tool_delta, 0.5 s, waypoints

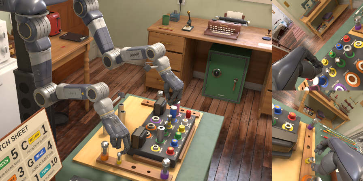R -18 813 1070, 0 100 0, 72 -1 -69, 33, tips 14 22 124, 23 71 125, 6 71 125, -10 40 66, -22 39 59. L 198 730 1305, 0 100 0, -80 0 60, 0, tips 15 -40 124, 23 -48 125, 7 -50 124, -10 -41 61, -21 -40 55. Base. Camera 1754, 3 46 89, 100 -6 0

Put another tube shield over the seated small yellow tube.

R500500500500500500500t500500500i500500500m500500500r500500500l500500500 L528586516500500500542t500521500i500472501m500474500r500499505l500501504
